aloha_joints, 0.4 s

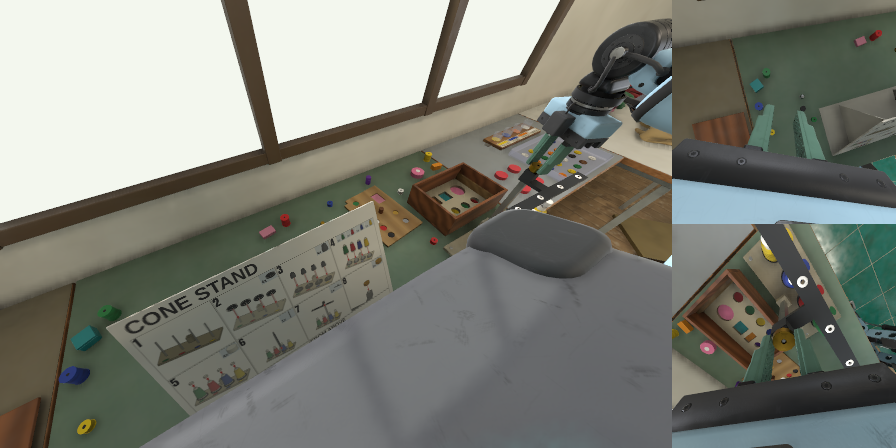R joints 97 105 -66 97 -85 99 107, 294 -650 1061, 1 -1 -100, -91 40 -2, 27. L joints 136 86 -92 130 -84 78 20, 416 346 1124, 46 -21 -86, -43 -90 0, 26. Torso joints 451. Base. Head -30 50. Camera 154 -39 1361, 56 -32 -77, -50 -87 0
[2.381, 1.503, -1.608, 2.267, -1.472, 1.357, 0.357, 0.24, 1.689, 1.831, -1.146, 1.685, -1.492, 1.727, 1.862, 0.25, 0.451, 0.000, 0.000, 0.000, -0.525, 0.873]

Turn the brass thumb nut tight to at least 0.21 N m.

[2.380, 1.503, -1.609, 2.267, -1.473, 1.356, 0.357, 0.24, 1.659, 1.835, -1.126, 1.686, -1.484, 1.717, 2.503, 0.00, 0.451, 0.000, 0.000, 0.000, -0.524, 0.873]
